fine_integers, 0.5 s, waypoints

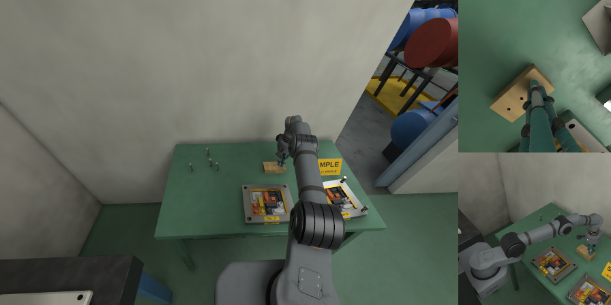R 715 -169 868, 2 0 -100, 0 -100 0, 4. Base. Camera 21 165 1695, 70 -3 -72, -4 -100 0
71531,-16922,86755,31384,2,345,432,0,0,0

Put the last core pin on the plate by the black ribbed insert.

71057,-16791,90868,31380,5,359,0,7,-2,1
